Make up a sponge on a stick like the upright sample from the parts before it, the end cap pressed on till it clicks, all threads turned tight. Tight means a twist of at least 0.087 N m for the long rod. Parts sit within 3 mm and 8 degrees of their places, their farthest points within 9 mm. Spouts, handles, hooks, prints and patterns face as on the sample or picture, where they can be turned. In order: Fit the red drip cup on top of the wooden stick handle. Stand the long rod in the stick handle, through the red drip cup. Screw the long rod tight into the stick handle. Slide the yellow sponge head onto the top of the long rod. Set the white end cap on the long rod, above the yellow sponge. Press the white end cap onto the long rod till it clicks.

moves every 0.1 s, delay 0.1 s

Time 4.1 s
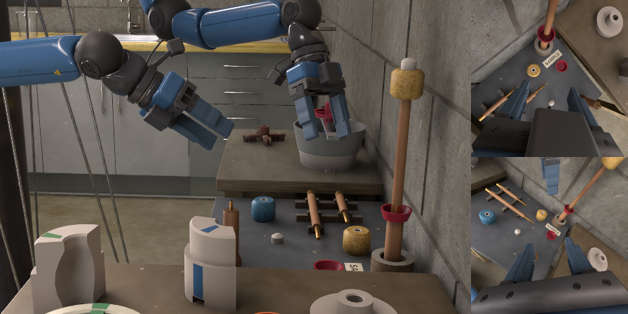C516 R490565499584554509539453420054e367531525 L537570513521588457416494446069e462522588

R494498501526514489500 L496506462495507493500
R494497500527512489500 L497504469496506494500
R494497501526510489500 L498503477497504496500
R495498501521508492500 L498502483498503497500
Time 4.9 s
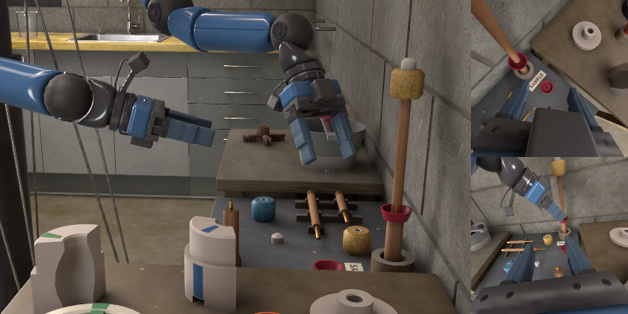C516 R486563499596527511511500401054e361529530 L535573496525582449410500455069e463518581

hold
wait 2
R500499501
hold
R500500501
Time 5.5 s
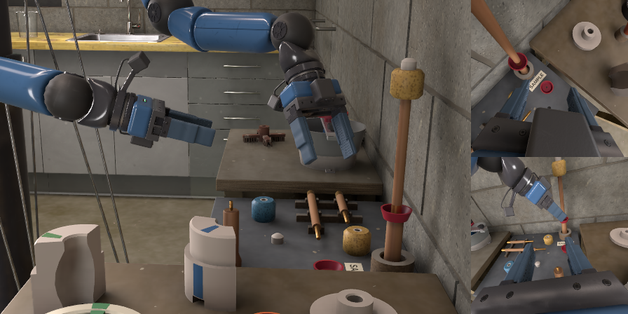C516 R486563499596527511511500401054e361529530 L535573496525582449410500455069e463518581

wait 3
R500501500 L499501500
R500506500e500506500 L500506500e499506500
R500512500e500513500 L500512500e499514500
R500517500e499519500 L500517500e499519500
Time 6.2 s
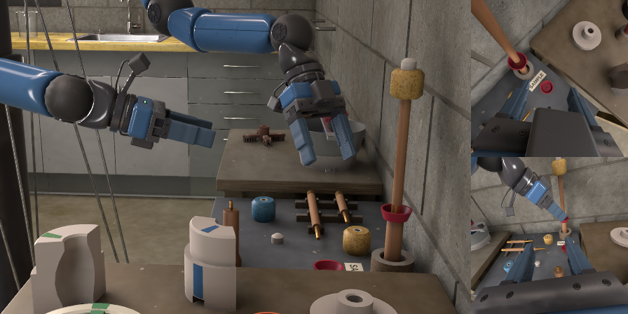C516 R486565500596527511511500401054e361532530 L535575496525582449410500455069e463521581

R500522500e500520500 L500522500e500521500
R500525500e501521499 L500526500e500520500
R500524500e501520499 L500524500e500520500
R500521500e500520500 L500521500e500520500
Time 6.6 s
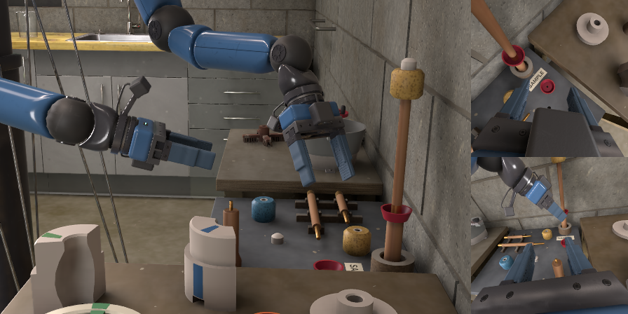C516 R486574500596527511511500401054e362539530 L535584496525582449410500455069e463528581

R500520500e500520500 L500519500e500521500
R500519500e500520500 L500519500e499521500
R500520500e500520500 L500520501e499521500
R500520500e499520500 L500520501e499521500
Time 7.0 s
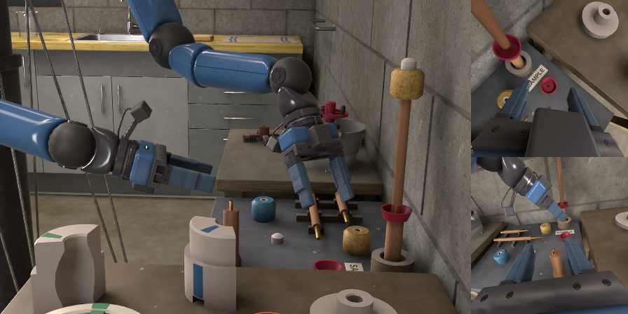C516 R486584500596527511511500401054e362548530 L535593496525582448410500455069e463537581

R500520500e500520500 L500520500e500521500
R500519500e499520500 L500519500e499521500
R500519500e499520500 L500519500e499521500
R499520500e499520500 L499520500e499521500
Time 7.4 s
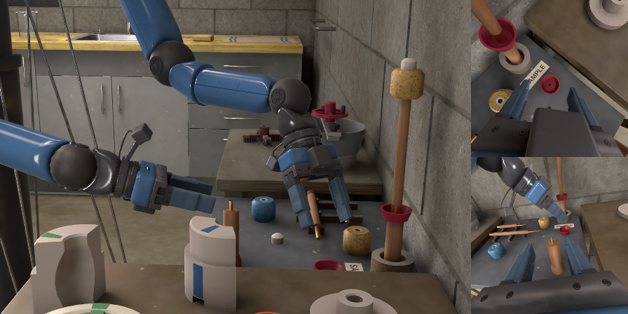C516 R486593500596527511511500401054e362557530 L535602496525582448410500455069e463546581

R499519500e499520500 L499519500e499520500
R500515500e499520500 L500515500e499520500
R500509500e499515500 L500509500e500516500
L500503500
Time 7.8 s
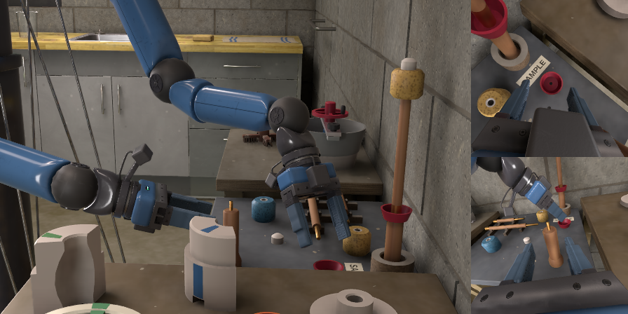C516 R486601499596527511511500401054e362566530 L535611496525582449410500455069e463555581

hold
hold
hold
hold
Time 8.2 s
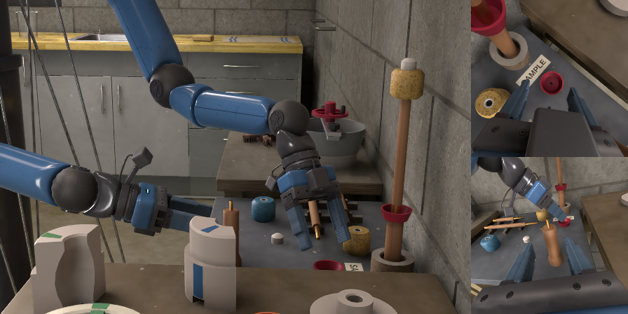C516 R486602500596527511511500401054e361568530 L535611496525582449410500455069e463557581

R507503500 L501506496
R515506500 L501512491500500499500
R519507500 L501516489
R520508500 L502517489
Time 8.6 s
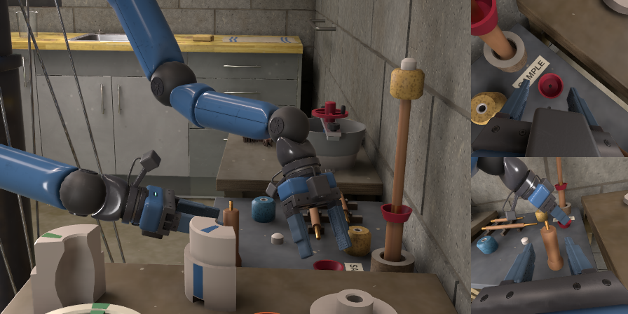C516 R491603500596527511511500401054e364569528 L535615493526582449410500456069e464556580

R516506501 L503513491
R511503501 L502509494
R505501501 L501504497
R501500501
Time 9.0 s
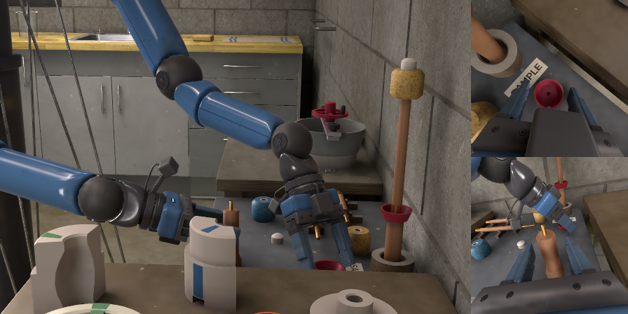C516 R497606500596527511511500401054e369571524 L537620490526582449410500455069e467552575

hold
R500500500500500501460 L499500500500501500479
R500500500500500501460
R500500500500500500460
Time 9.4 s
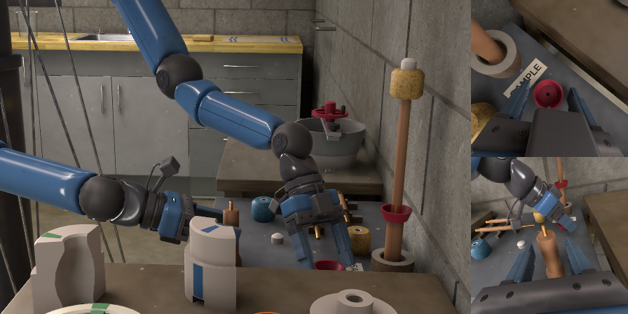C516 R497606500595528511511500401053e369571524 L537620490525582448410500456069e467551575

R500500500500500500460 L500500501
R500500500500500500468
L500500500
hold
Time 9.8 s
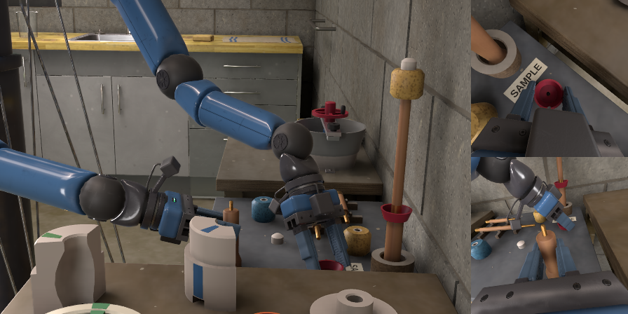C516 R497606500595528511511500401026e369571524 L537620490525582448410500456049e467551575

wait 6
R500500499
hold
hold
hold
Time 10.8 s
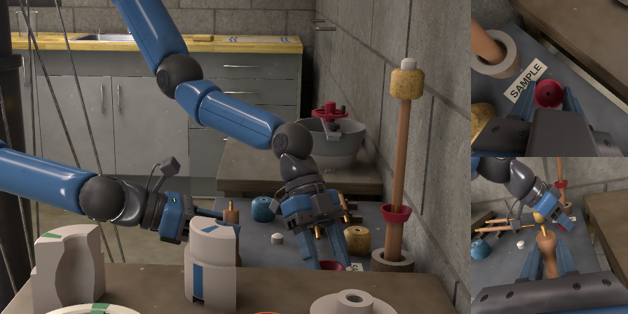C516 R497606500595528511511500401025e369571524 L537620490525582448410500456049e467551575

R500494500 L500494500
R504489501 L500485501
R515491504 L498473504
R527495506499498500500 L496462507500502500500
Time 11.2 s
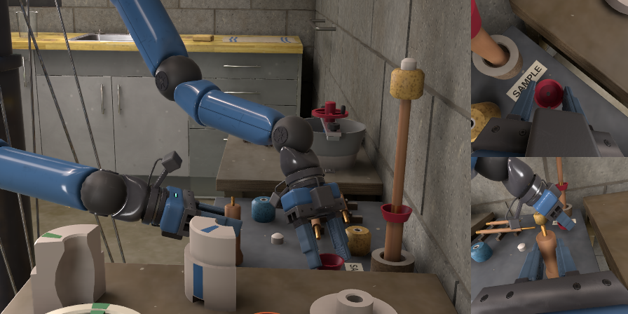C516 R499603500595528511511500401025e369571524 L536616490525582448410500456049e467552576

R541498509500496500500 L495453510500504500500
R551499511500495500500 L494448512500505500500
R549500510500496500500 L493446513501506500500
R541500508500497500500 L492448514501506501500
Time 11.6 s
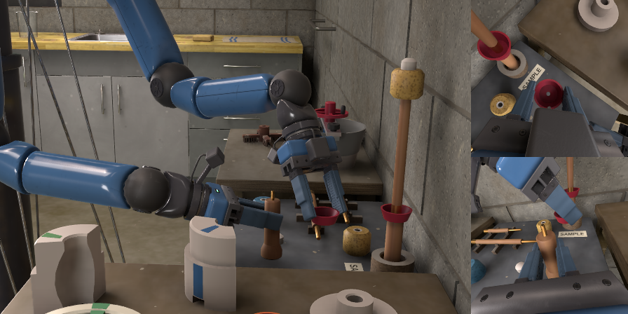C516 R520602504595528517517500402025e389573516 L534591495522582447407501463049e463557581

R529502506500498500500 L490457517500506501500
R517505504500499500500 L489469519500505500500
R507508502 L489489520500504500500
R502509500 L489508519500503500500
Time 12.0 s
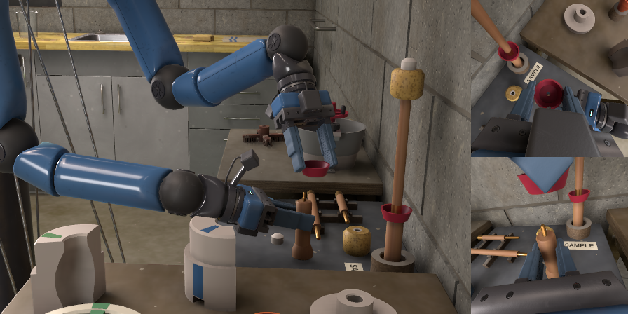C516 R529605506594528519519500402025e398572514 L529578504518582446405501470049e462559585

R500506500 L492520513500502500500
L496523504500502500500
L500519495
L503511490
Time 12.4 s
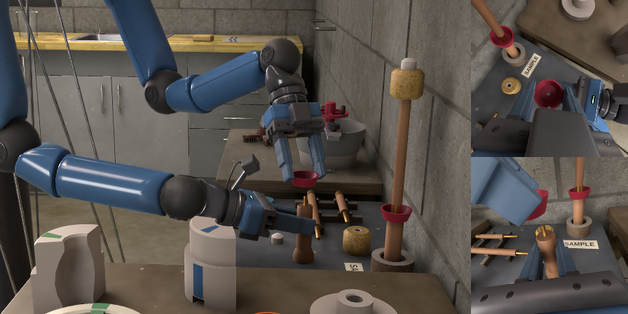C516 R530606506594527518519500402025e398572513 L527587506517582445404501472049e459562588

L502504493
hold
hold
hold
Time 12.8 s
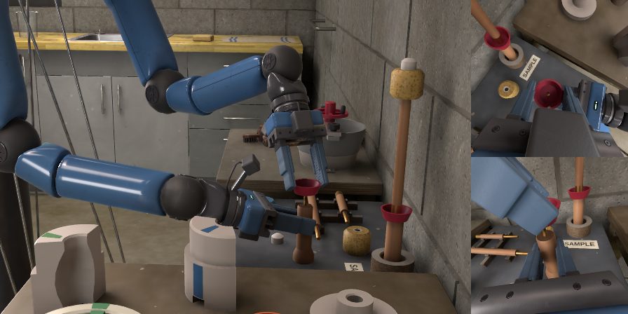C516 R530606506594527518519500402025e398572513 L527588504517582445404501472049e460561587

L501503499
L501506499
L500507499
L500507500
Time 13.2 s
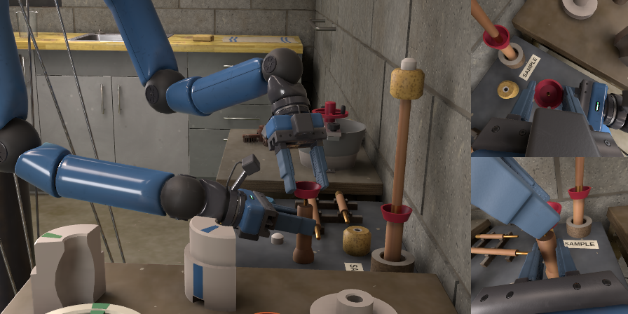C516 R530606506594527519519500402025e398572513 L527590504517582445404501472049e460561587

hold
hold
L500500500
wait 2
L501503500
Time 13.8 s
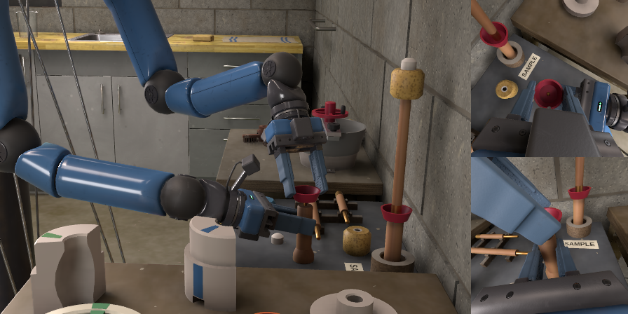C516 R530606506594527518519500402025e398572513 L527591504517582445404501472049e459561588

L501505500
L500506500
L500506500500500500517
L500504500
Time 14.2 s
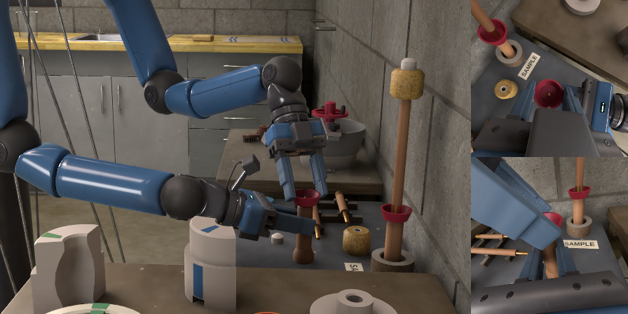C516 R530606506594527518519500402025e398572513 L527593504517582445404501472049e459562588

hold
hold
hold
hold
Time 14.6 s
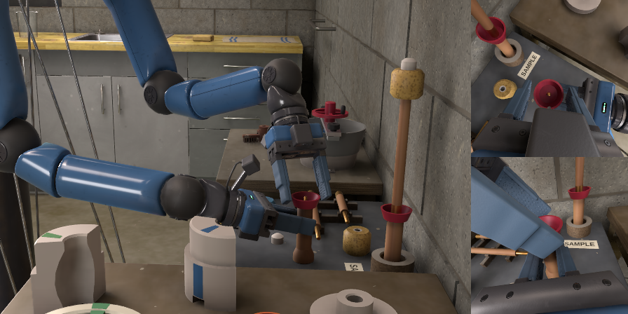C516 R530606506594527518519500402025e398572513 L527594504517582445404501472066e459562588

hold
hold
L499495503
L499490508500500500460
L500490517501500500500
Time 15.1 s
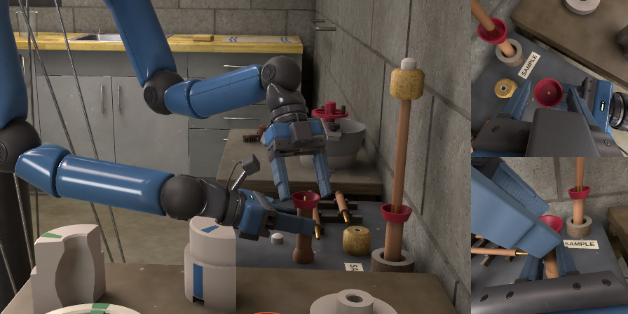C516 R530606506594527519519500402025e398572513 L527592506517582445404501472066e458562589

L502494527504501500500
L506506537511504501500
L510517546518507501500
L512522551524509501500
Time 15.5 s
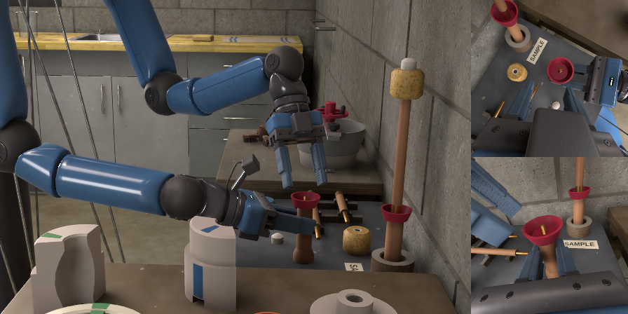C516 R530606506594527518519500402025e398572513 L529592519514588454403504477048e459563592

L512523554528510502500
L512522555529511503500
L512521555528512504500
L511519550524510505500
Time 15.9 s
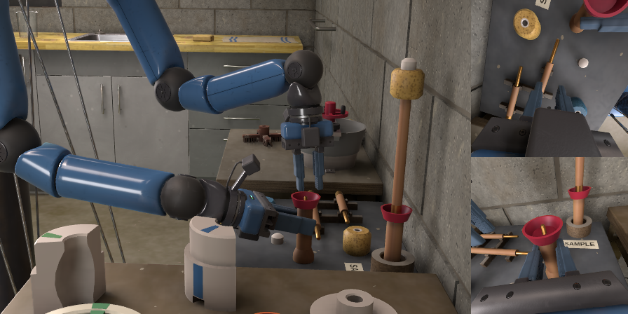C516 R530606506594527518519500402025e398572513 L535603546505600496400505498026e466560591

L509516542519507504500
L507511530513505503500
L505506518507503502500
L502503508
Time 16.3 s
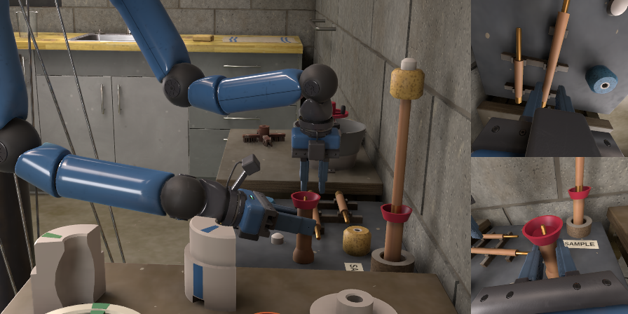C516 R530606506594527518519500402025e398572514 L538608559501599515400500506026e469558591

L501501502501500500500
hold
hold
L500507501
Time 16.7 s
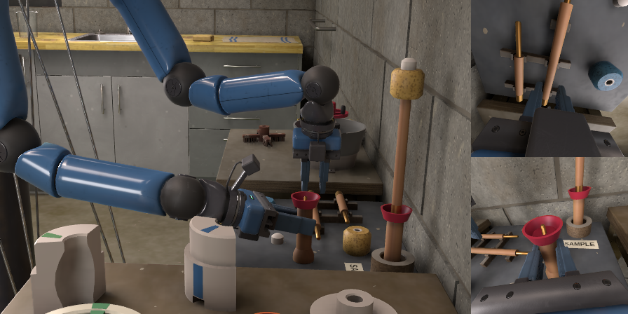C516 R530606506594527518519500402025e398572513 L538609561501599517400500506026e469558591

L501514503
L501517504501500499500
L501517503
L500515502
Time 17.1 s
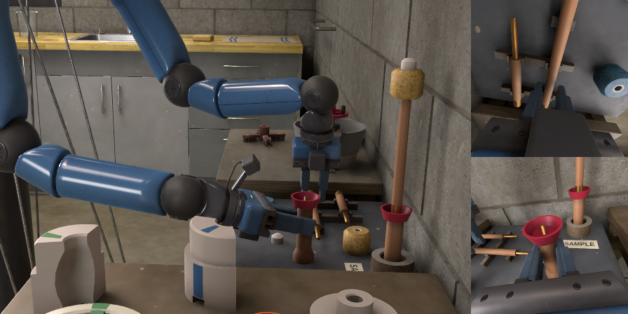C516 R530606506594527518519500402025e398572513 L538615562501598518400500507026e469558592

L500511502
L500506501
hold
hold
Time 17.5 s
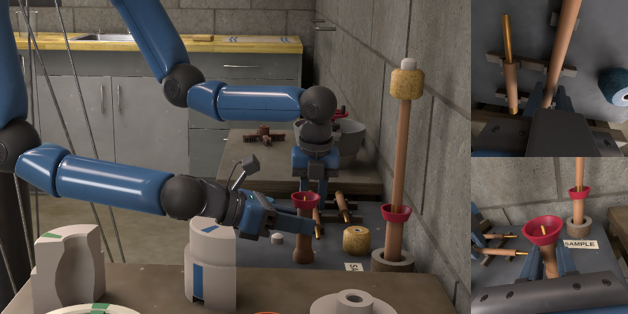C516 R530606506594527518519500402025e398572513 L538619562502598518400500506026e468559592

L501500500500501500474
hold
hold
hold
hold
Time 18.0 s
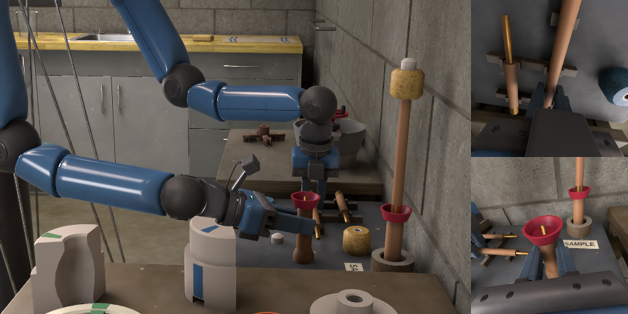C516 R530606506594527518519500402025e398572513 L538619563502598518400500507016e468559592

hold
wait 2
L500492500
L500483499499499500500
L501477494497499499500
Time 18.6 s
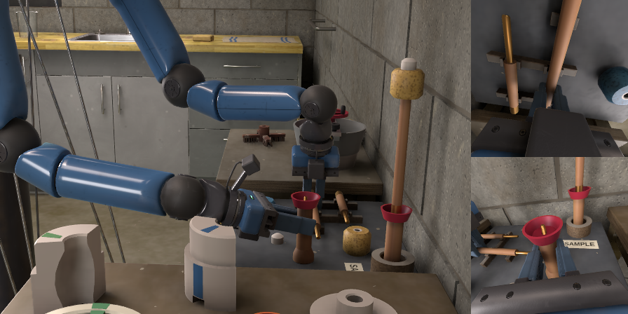C516 R530606506594527518519500402025e398572513 L538617563502598518400501507015e468559592

L503473487493498497500
L505470477485495493500
L505470470477492489500
L502473467472491488500
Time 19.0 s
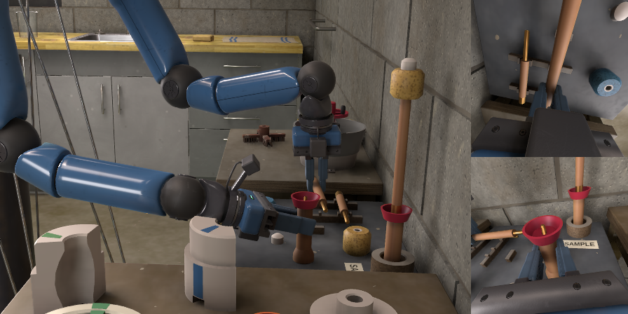C516 R530606506594527518519500402025e398572513 L540606557507600505400507502015e467560593

L498475466470491489500
L494477466469492490500
L492477467468493491500
L491478468467493493500
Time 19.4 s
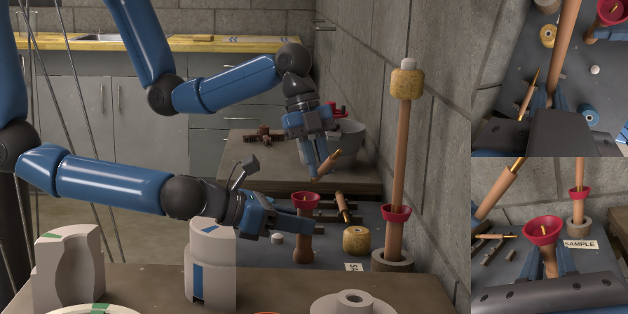C516 R530606506594527518519500402025e398572513 L539594542526590464404521482015e457566600

L490477468467494494500
L488477468467495494500
L486476468467496495500
L484474466467497496500
